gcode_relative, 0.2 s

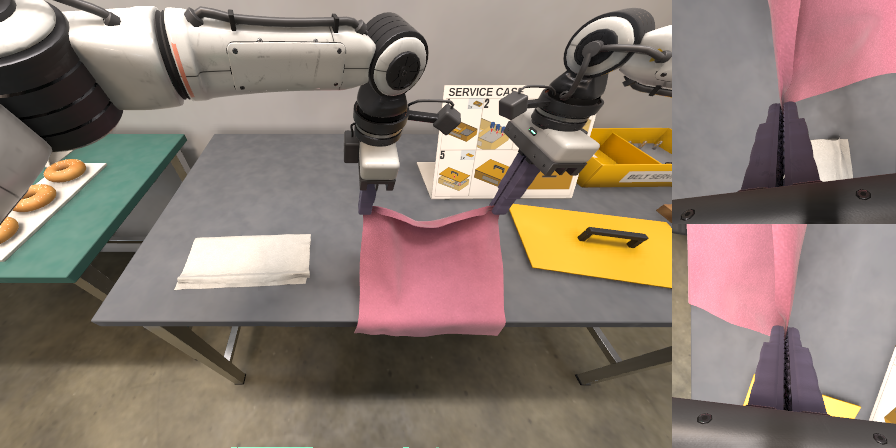R 496 -316 170, -1 0 -100, 100 0 -1, 2. L 495 -55 171, 15 0 -99, -99 1 -15, 3. Base. Head 0 48. Camera 149 0 502, 67 0 -74, 0 -100 0

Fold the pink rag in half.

T1 G91 G1 X41.3 Y-0.5 Z-11.7 A0.0 B0.0 C0.0 S0.0
T2 G91 G1 X40.8 Y-0.6 Z-12.1 A0.1 B-3.9 C0.0 S0.4
